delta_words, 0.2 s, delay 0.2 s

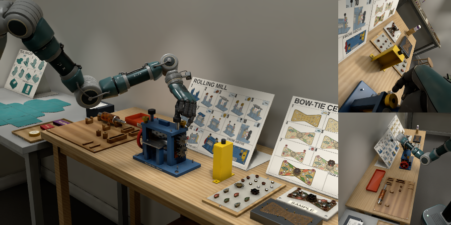R 52 486 1467, -17 97 -19, 72 -1 -69, 20, tips 17 23 124, 15 73 126, 6 43 74, -10 40 66, -22 39 60. Base. Camera 648, 0 29 96, 100 0 0

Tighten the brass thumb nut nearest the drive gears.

R left 1 up 1 near 1 ccw 17 open 3t498498501i500499500m500500500r500500499l500500500 B500500500
